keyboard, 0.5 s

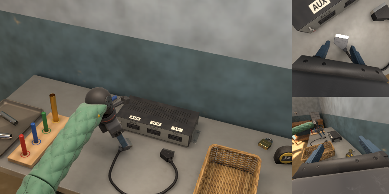R 624 682 784, -72 7 69, 67 -15 72, 110. L -65 927 1009, 33 93 15, 41 0 -91, 64. Camera 976, 2 59 81, 100 -3 0

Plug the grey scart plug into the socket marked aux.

L> d10 f29 w4 q1
